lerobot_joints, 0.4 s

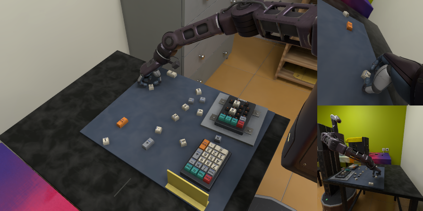R joints 73 35 -104 52 124 -32 -48, 616 -198 26, 0 0 -100, 72 70 0, 13, tips 14 21 91, 14 58 92, 5 36 62, -8 34 55, -18 33 50. Torso joints 558. Base. Camera 152 353 665, 43 -54 -72, -82 -56 -6
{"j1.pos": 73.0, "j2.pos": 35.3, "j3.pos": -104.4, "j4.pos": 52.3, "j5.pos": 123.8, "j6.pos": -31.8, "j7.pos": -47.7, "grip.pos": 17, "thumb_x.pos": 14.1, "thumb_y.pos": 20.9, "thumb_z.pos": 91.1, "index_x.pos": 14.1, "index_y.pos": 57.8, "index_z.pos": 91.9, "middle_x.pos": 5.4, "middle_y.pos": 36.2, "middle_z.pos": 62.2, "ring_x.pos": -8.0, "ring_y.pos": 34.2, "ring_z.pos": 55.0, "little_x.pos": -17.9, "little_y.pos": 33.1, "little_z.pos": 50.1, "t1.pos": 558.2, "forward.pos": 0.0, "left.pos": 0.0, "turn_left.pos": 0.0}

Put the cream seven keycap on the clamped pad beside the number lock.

{"j1.pos": 72.0, "j2.pos": 34.7, "j3.pos": -103.5, "j4.pos": 51.0, "j5.pos": 124.1, "j6.pos": -31.9, "j7.pos": -48.8, "grip.pos": 8, "thumb_x.pos": 14.0, "thumb_y.pos": 23.3, "thumb_z.pos": 89.6, "index_x.pos": 14.7, "index_y.pos": 49.3, "index_z.pos": 90.4, "middle_x.pos": 5.4, "middle_y.pos": 36.2, "middle_z.pos": 60.2, "ring_x.pos": -8.0, "ring_y.pos": 34.2, "ring_z.pos": 54.0, "little_x.pos": -17.9, "little_y.pos": 33.1, "little_z.pos": 49.1, "t1.pos": 558.1, "forward.pos": 0.0, "left.pos": 0.0, "turn_left.pos": 0.0}
